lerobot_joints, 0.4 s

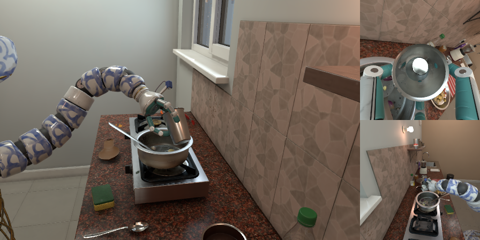R joints -73 25 -4 16 -66 -35 120, 593 503 1074, 87 -3 -49, 6 -98 17, 61, tips 0 -42 146, 33 24 146, -28 16 145. Torso joints 364. Camera 1021 -138 1403, -50 78 -37, 84 55 3
{"j1.pos": -72.6, "j2.pos": 25.2, "j3.pos": -3.7, "j4.pos": 16.1, "j5.pos": -65.9, "j6.pos": -35.2, "j7.pos": 120.0, "grip.pos": 43, "thumb_x.pos": 0.0, "thumb_y.pos": -42.2, "thumb_z.pos": 146.3, "index_x.pos": 33.2, "index_y.pos": 23.8, "index_z.pos": 146.3, "middle_x.pos": -28.2, "middle_y.pos": 15.7, "middle_z.pos": 145.3, "t1.pos": 363.9}

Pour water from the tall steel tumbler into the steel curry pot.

{"j1.pos": -71.8, "j2.pos": 25.5, "j3.pos": -4.1, "j4.pos": 16.0, "j5.pos": -64.4, "j6.pos": -35.8, "j7.pos": 120.2, "grip.pos": 32, "thumb_x.pos": 0.0, "thumb_y.pos": -24.5, "thumb_z.pos": 142.2, "index_x.pos": 14.0, "index_y.pos": 8.7, "index_z.pos": 139.4, "middle_x.pos": -13.7, "middle_y.pos": 7.9, "middle_z.pos": 140.2, "t1.pos": 363.9}
